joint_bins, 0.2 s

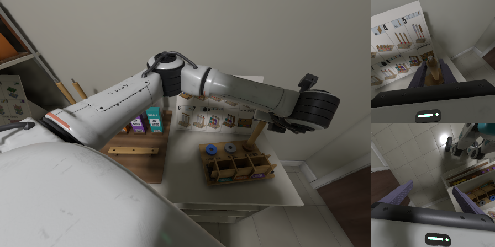R joints -1 116 21 111 -58 97 -152, 340 -390 312, 0 0 -100, 0 100 0, 128. L joints 93 5 -93 89 -132 91 95, 596 -10 198, 70 14 -70, 19 -98 0, 41. Torso joints 354. Base. Head 34 45. Camera 137 45 526, 59 39 -71, 56 -83 0

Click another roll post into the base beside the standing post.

128 128 128 128 128 128 128 255 129 128 128 130 128 129 130 81 128 128 128 128 128 128
